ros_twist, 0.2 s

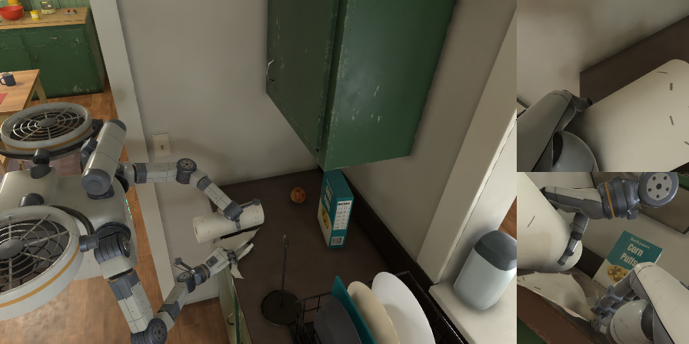R 436 -33 932, 66 36 -66, 61 25 75, 0, tips 13 42 124, 22 52 126, 6 52 129, -12 47 122, -27 49 109. L 497 141 966, 16 16 -98, 12 -98 -14, 91, tips 14 8 123, 21 -103 125, 4 -93 127, -13 -94 123, -29 -101 104. Camera 249 -1013 2107, 23 76 -60, 96 -29 1

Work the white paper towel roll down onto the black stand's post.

right_twist: {linear: {x: 0.000, y: 0.000, z: 0.000}, angular: {x: 0.00, y: 0.00, z: 0.00}}
right_gripper: {position: 0.000}
right_thumb: {thumb_x: 0.000, thumb_y: 0.000, thumb_z: 0.000}
right_index: {index_x: 0.000, index_y: 0.000, index_z: 0.000}
right_middle: {middle_x: 0.000, middle_y: 0.000, middle_z: 0.000}
right_ring: {ring_x: 0.000, ring_y: 0.000, ring_z: 0.000}
right_little: {little_x: 0.000, little_y: 0.000, little_z: 0.000}
left_twist: {linear: {x: 0.004, y: 0.013, z: 0.000}, angular: {x: 0.01, y: 0.00, z: -0.10}}
left_gripper: {position: 0.076}
left_thumb: {thumb_x: 0.000, thumb_y: 0.000, thumb_z: 0.000}
left_index: {index_x: 0.000, index_y: 0.000, index_z: 0.000}
left_middle: {middle_x: 0.000, middle_y: 0.000, middle_z: 0.000}
left_ring: {ring_x: 0.000, ring_y: 0.000, ring_z: 0.000}
left_little: {little_x: 0.000, little_y: 0.006, little_z: 0.005}
